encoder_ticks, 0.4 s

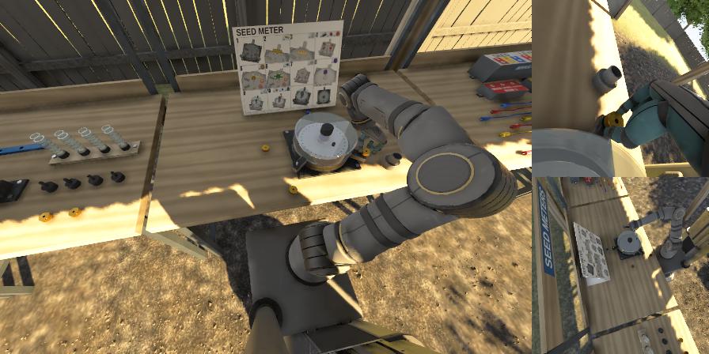R joints 94 30 85 106 -61 98 130, 330 -249 63, -2 -2 -100, -63 -78 3, 10, tips 13 25 104, 12 56 105, 5 38 52. Torso joints 411. Base. Head -10 58. Camera 7 147 519, 52 -9 -85, -17 -98 0
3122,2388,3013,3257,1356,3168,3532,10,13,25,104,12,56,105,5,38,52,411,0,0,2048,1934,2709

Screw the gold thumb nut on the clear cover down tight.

2768,2400,2547,2982,1661,3323,3879,0,19,67,76,23,12,75,5,38,52,412,0,0,2048,1935,2709
